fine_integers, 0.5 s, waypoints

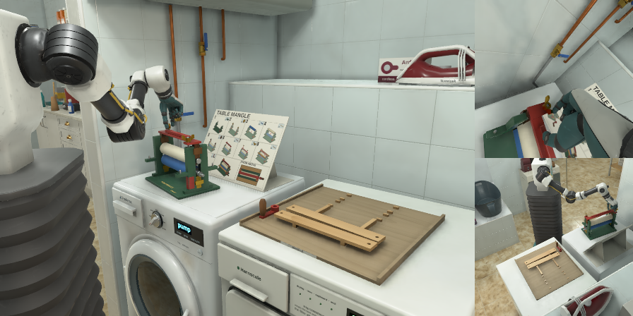R 653 -333 1081, 1 0 -100, 94 -35 1, 25, tips 15 19 124, 15 74 126, 7 43 74, -10 41 65, -21 40 59. Base. Camera -779 -429 1306, 96 -12 -26, -13 -99 -2
65270,-33348,108105,25763,17837,80,2460,1517,1919,12445,1516,7450,12554,664,4310,7362,-1009,4055,6548,-2120,3984,5867,0,0,0

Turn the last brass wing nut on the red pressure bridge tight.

65820,-30038,108115,25778,17855,37,2441,1530,1928,12447,1532,7392,12555,627,4340,7304,-1014,4014,6565,-2130,3884,5961,0,-4,-4
